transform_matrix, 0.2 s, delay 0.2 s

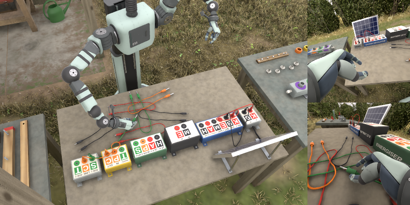R 457 -273 25, -36 62 -70, 87 50 0, 17, tips 13 18 104, 13 60 105, 5 37 62, -8 34 55. L 346 374 252, 6 -54 -84, -99 -12 0, 14, tips 13 -20 104, 13 -58 105, 6 -37 62, -9 -34 55. Base. Camera 1144 -575 1238, -49 32 -81, 56 83 0
right matrix: -0.351 0.866 -0.357 0.457 0.608 0.500 0.616 -0.273 0.712 -0.001 -0.702 0.025; gripper: 0.017; thumb: 0.013 0.018 0.104; index: 0.013 0.060 0.105; middle: 0.005 0.037 0.062; ring: -0.008 0.034 0.055
left matrix: 0.107 -0.992 0.064 0.346 -0.833 -0.124 -0.539 0.374 0.543 0.004 -0.840 0.252; gripper: 0.014; thumb: 0.013 -0.020 0.104; index: 0.013 -0.058 0.105; middle: 0.006 -0.037 0.062; ring: -0.009 -0.034 0.055
base: 0.000 0.000 0.000

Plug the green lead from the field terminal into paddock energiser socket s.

right matrix: -0.351 0.866 -0.356 0.455 0.609 0.499 0.617 -0.268 0.712 0.000 -0.702 0.010; gripper: 0.018; thumb: 0.013 0.019 0.104; ring: -0.008 0.033 0.055
left matrix: 0.106 -0.992 0.064 0.346 -0.833 -0.124 -0.540 0.374 0.543 0.004 -0.839 0.252; thumb: 0.013 -0.021 0.104; middle: 0.005 -0.037 0.062
